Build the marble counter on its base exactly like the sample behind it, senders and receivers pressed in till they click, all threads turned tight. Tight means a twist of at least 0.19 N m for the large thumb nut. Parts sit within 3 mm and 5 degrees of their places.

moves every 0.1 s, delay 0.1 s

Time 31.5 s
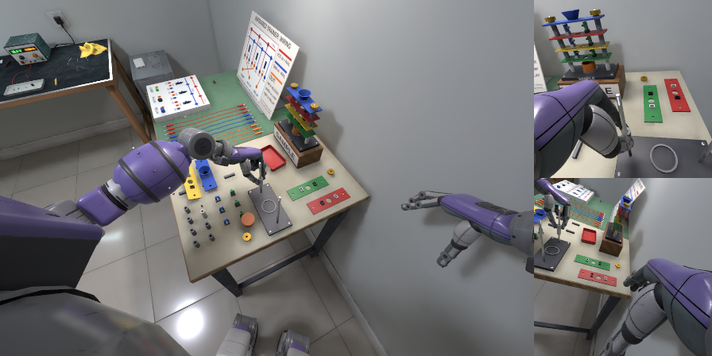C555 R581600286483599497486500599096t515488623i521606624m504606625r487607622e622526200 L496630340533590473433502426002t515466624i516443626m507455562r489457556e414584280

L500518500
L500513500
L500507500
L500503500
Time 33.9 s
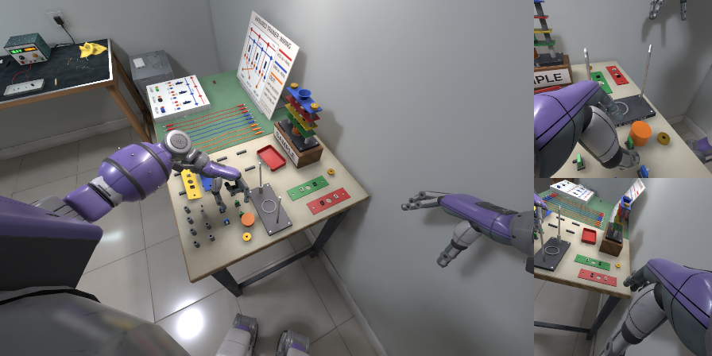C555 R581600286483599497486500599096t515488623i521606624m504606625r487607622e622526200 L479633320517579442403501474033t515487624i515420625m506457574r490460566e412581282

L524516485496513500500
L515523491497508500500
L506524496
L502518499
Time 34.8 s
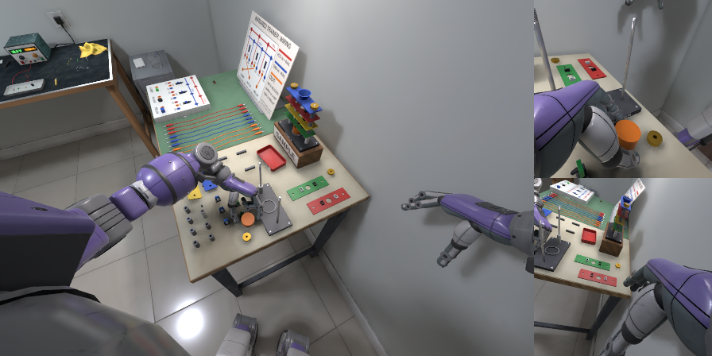C555 R581600286483599497486500599096t515488623i521606624m504606625r487607622e622526200 L486643315509576436401501487033t515487624i515420625m506457574r490460566e423586285

L500500500500501501500
Lt500495500i500505500
L500499500500500500500t500496500i500505500
L500500500t500496500i500505500
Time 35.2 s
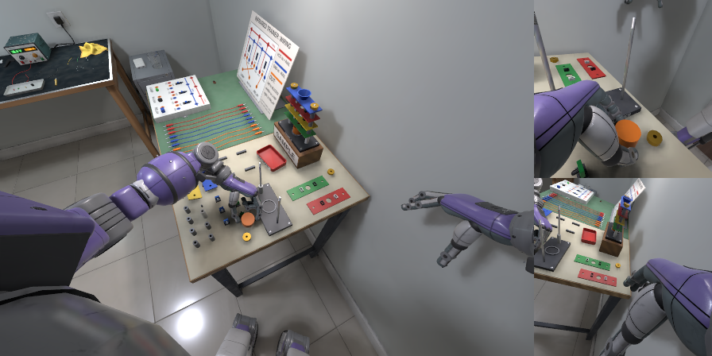C555 R581600286483599497486500599096t515488623i521606624m504606625r487607622e622526200 L486643315508577436401500488025t515481624i515426625m506457574r490460566e423585286

L500500500t500496500i500505500
Lt500496500i499500500
Lt500496499i500505499m500500499r500500499
Lt500491498i501510498m500500497r500500497
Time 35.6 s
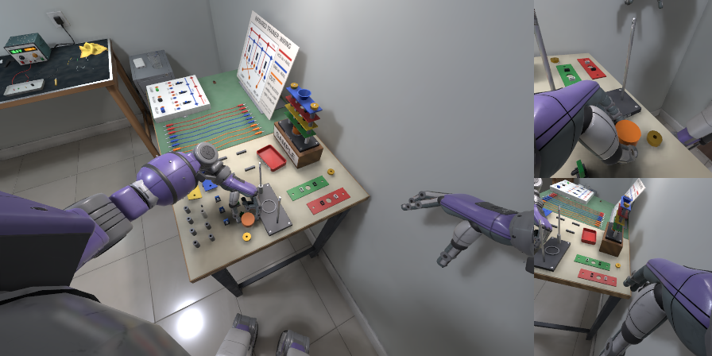C555 R581600286483599497486500599096t515488623i521606624m504606625r487607622e622526200 L486643315508577436401500487022t515479624i515427625m506457574r490460566e423586286

Lt500487497i502515497
L500499500502500500500m500500497r500500497
L501494497508500501500t501486497i502515497m500500497r500500497
L501490494514500502500m500500497
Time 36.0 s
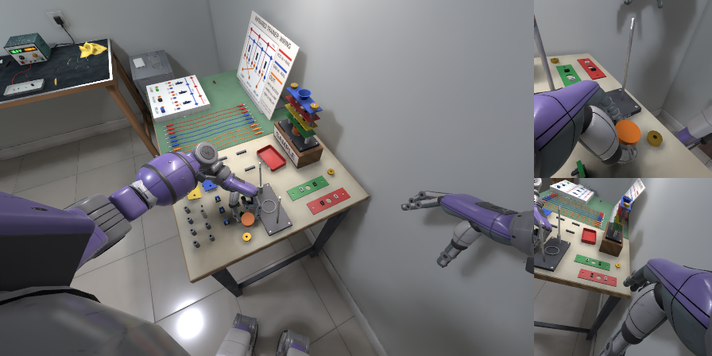C555 R581600286483598497486500599096t515488623i521606624m504606625r487607622e622526200 L486643315508579439401500487020t515478624i515429625m506457570r490460562e421585284

L501490492522500504500m500500497r500500497
L501494492528500504500
L501497492530500504500m500500497r500499497
L501498491531500504500
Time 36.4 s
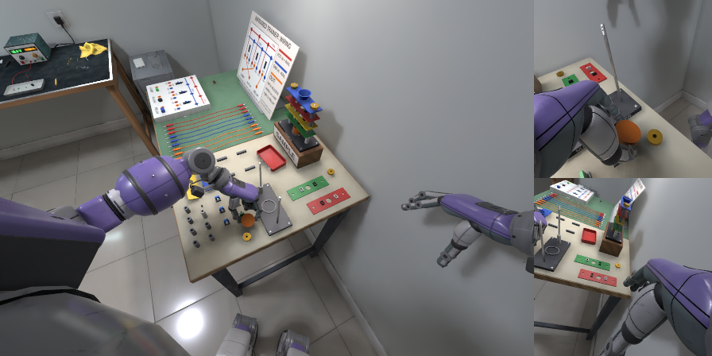C555 R581600286483598497486500599096t515488623i521606624m504606625r487607622e622526200 L486641313503596472401499487020t515478624i515429625m506457567r490459559e408582276

L501499492530500504500m500500497r500499498
L501500492530500504500
L502501492530500504500m500499498r500499498
L502501492531500504500
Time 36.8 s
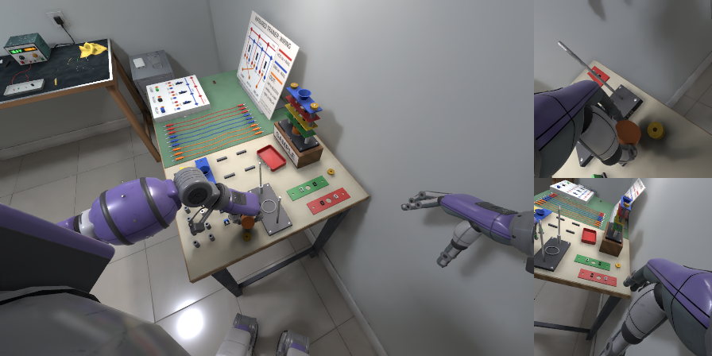C555 R581600286483598497486500599096t515488623i521606624m504606625r487607622e622526200 L486641311498600509401500487020t515478624i515429625m506457564r490458557e402581269

L501502492531500504500
L500503493530500504500
L501505494528500505500
L500506495525500505500
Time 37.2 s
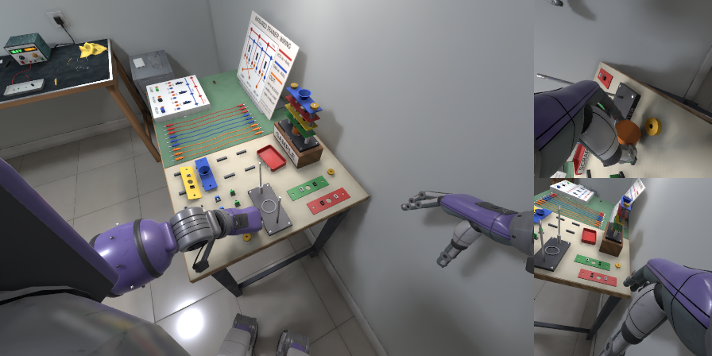C555 R581600286483598497486500599096t515488623i521606624m504606625r487607622e622526200 L487641310494584554401501487021t515478624i515429625m506456563r490458556e402586247

L499505497516500503500
hold
hold
hold
